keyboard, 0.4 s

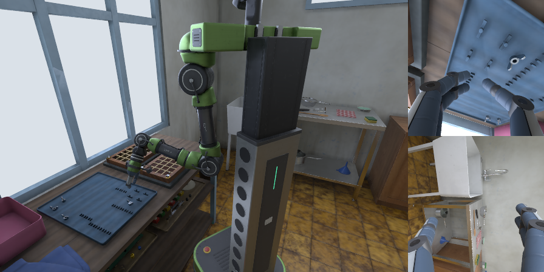R 510 415 1558, 29 28 92, 8 -96 26, 126, tips 0 -75 146, 12 74 147, -12 74 147. L -375 640 869, -33 94 13, -9 11 -99, 20, tips 0 19 146, 12 -18 146, -12 -18 146. Base. Camera 721, 0 40 92, 100 1 0

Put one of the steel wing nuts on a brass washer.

L> d4 f15 s44 k6 e16 l14
